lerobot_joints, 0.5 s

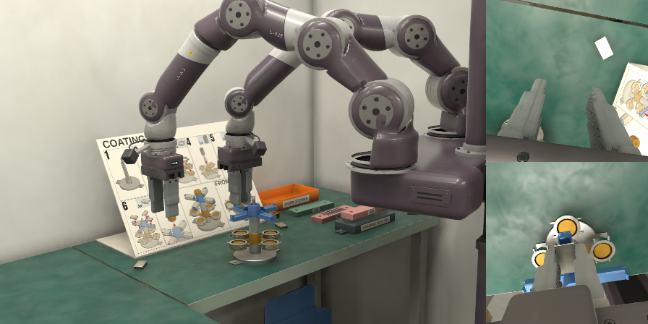R joints -39 40 31 60 0 48 52, 443 124 133, 1 0 -100, -21 -98 0, 19. L joints 15 42 15 81 0 42 -118, 511 307 141, -1 -1 -100, 97 -23 0, 46. Torso joints 728. Base. Camera -443 1281 519, 59 -78 -20, -80 -60 -3
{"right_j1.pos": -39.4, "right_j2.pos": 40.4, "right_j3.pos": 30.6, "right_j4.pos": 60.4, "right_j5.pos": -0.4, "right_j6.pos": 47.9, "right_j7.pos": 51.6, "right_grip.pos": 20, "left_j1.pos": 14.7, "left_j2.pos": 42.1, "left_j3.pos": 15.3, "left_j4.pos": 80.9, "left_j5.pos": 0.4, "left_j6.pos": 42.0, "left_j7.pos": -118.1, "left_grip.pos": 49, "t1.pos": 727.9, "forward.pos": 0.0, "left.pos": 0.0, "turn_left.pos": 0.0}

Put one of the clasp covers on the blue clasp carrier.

{"right_j1.pos": -39.5, "right_j2.pos": 41.9, "right_j3.pos": 31.0, "right_j4.pos": 59.9, "right_j5.pos": -0.4, "right_j6.pos": 46.5, "right_j7.pos": 51.7, "right_grip.pos": 0, "left_j1.pos": 14.7, "left_j2.pos": 42.1, "left_j3.pos": 15.3, "left_j4.pos": 80.9, "left_j5.pos": 0.4, "left_j6.pos": 42.0, "left_j7.pos": -118.1, "left_grip.pos": 49, "t1.pos": 727.9, "forward.pos": 0.0, "left.pos": -0.1, "turn_left.pos": 0.0}
